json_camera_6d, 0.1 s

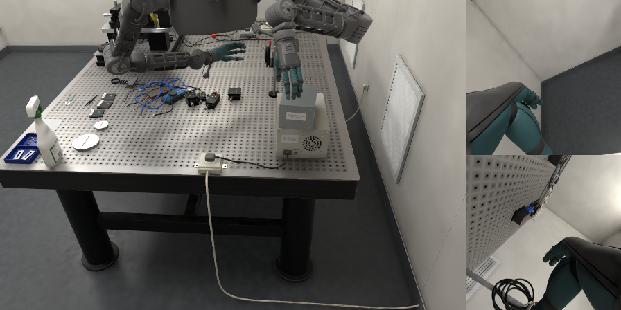R 43 -475 1804, 99 4 -10, 11 -60 79, 92, tips 15 -7 124, 21 100 126, 4 101 125, -13 101 121. L 161 -214 1206, 4 79 61, -21 -59 78, 96, tips 15 12 123, 21 -106 124, 4 -106 125, -13 -107 122. Base. Camera 941, -4 -79 -61
{"right": {"position": [0.043, -0.475, 1.804], "rotation": [0.028, 0.796, 0.605, 0.110, -0.604, 0.790], "gripper": 0.092, "thumb": [0.015, -0.007, 0.124], "index": [0.021, 0.100, 0.126], "middle": [0.004, 0.101, 0.125], "ring": [-0.013, 0.101, 0.121]}, "left": {"position": [0.161, -0.214, 1.206], "rotation": [-0.976, 0.162, -0.146, -0.214, -0.591, 0.778], "gripper": 0.096, "thumb": [0.015, 0.012, 0.123], "index": [0.021, -0.106, 0.124], "middle": [0.004, -0.106, 0.125], "ring": [-0.013, -0.107, 0.122]}, "base": [0.000, 0.000, 0.000]}

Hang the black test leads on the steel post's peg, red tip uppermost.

{"right": {"position": [0.038, -0.475, 1.805], "rotation": [0.028, 0.796, 0.605, 0.111, -0.604, 0.789], "gripper": 0.092, "thumb": [0.015, -0.007, 0.124], "index": [0.021, 0.100, 0.125], "middle": [0.004, 0.101, 0.125], "ring": [-0.013, 0.101, 0.121]}, "left": {"position": [0.162, -0.215, 1.206], "rotation": [-0.976, 0.163, -0.146, -0.215, -0.591, 0.778], "gripper": 0.096, "thumb": [0.015, 0.012, 0.123], "index": [0.021, -0.106, 0.124], "middle": [0.004, -0.106, 0.125], "ring": [-0.013, -0.107, 0.122]}, "base": [0.000, 0.000, 0.000]}
